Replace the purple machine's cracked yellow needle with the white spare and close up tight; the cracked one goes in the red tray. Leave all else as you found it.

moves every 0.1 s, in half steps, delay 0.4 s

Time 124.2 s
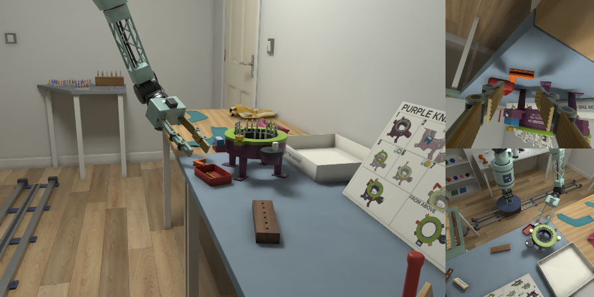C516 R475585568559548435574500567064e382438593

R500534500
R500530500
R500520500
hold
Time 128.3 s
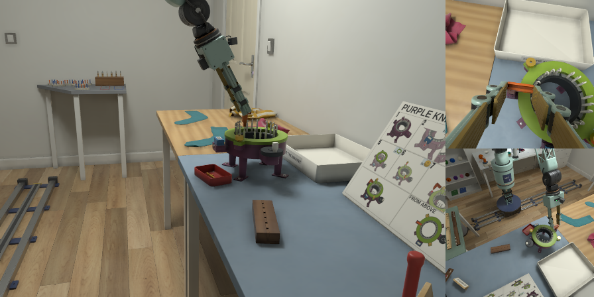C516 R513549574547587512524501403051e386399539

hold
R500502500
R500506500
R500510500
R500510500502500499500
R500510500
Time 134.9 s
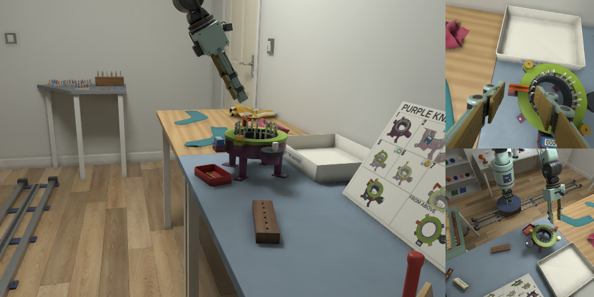C516 R504533572549587512524500403060e375385537

hold
hold
hold
R500498500
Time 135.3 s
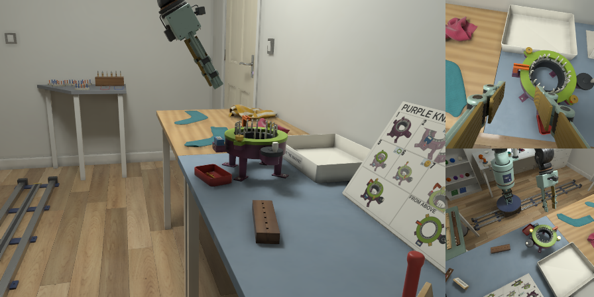C516 R487525568549586513524500403060e364373534

hold
hold
hold
hold
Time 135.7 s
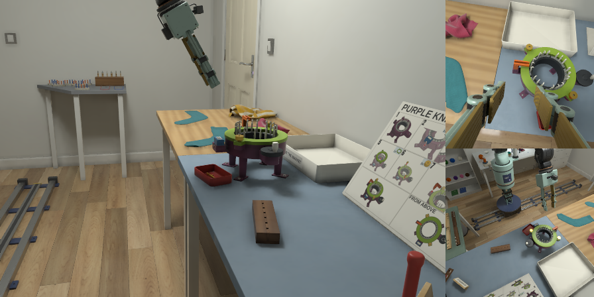C516 R486525568548587512524500403060e363371534

hold
hold
hold
hold
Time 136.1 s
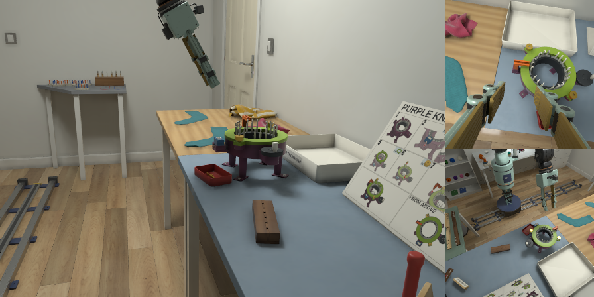C516 R486525568547587512524500403060e363371534

hold
hold
hold
hold
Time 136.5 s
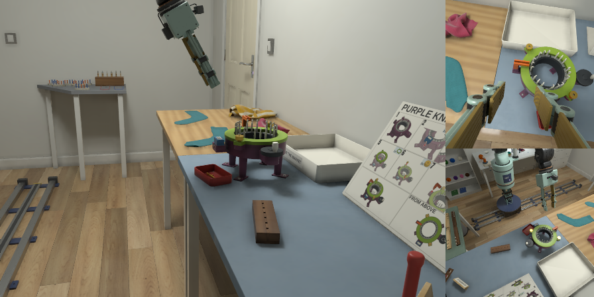C516 R486525568547587512524500403060e363372534

done
